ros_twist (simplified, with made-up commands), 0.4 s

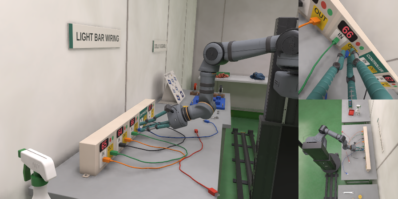R 49 -643 53, 1 -92 -39, 0 -39 92, 20. Base. Camera 1197 -297 442, -94 -27 -21, -28 96 4

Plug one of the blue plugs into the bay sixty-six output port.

twist: {linear: {x: -0.006, y: -0.015, z: -0.001}, angular: {x: 0.00, y: 0.00, z: 0.00}}
gripper: {position: 0.010}
cmd_vel: {linear: {x: 0.000, y: 0.000}, angular: {z: 0.000}}
